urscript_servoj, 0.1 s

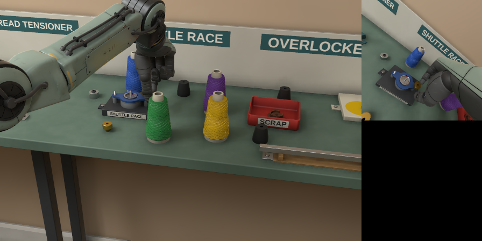R joints 5 11 92 17 -70 -28, 644 19 61, 0 0 -100, 93 36 0, 14, tips 19 33 149, 20 79 150, 8 53 90, -13 48 80. Torso joints 687. Camera -156 -558 546, 74 45 -50, 53 -85 1
servoj([0.0957, 0.1965, 1.6043, 0.2897, -1.2218, -0.4813])
rq_move(224)
set_thumb([0.019, 0.033, 0.149])
set_index([0.020, 0.079, 0.150])
set_middle([0.008, 0.053, 0.090])
set_ring([-0.013, 0.048, 0.080])
set_torso([0.687])

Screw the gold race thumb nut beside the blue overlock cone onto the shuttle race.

servoj([0.0707, 0.1863, 1.6173, 0.2750, -1.2163, -0.4556])
rq_move(223)
set_index([0.021, 0.080, 0.150])
set_middle([0.007, 0.053, 0.089])
